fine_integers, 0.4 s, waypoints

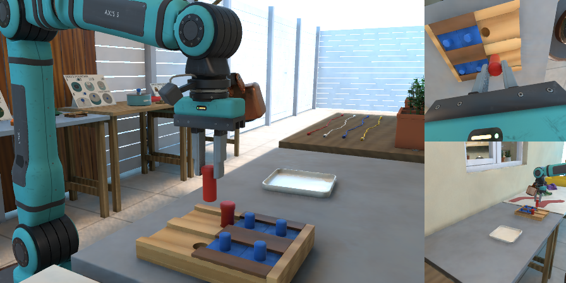R 616 74 139, 0 1 -100, -97 -25 0, 26. Camera 1029 -352 304, -68 71 -19, 72 69 0
61567,7428,13925,-24809,19200,131,2576

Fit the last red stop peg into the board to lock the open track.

64287,2555,9725,-24818,19308,38,1608
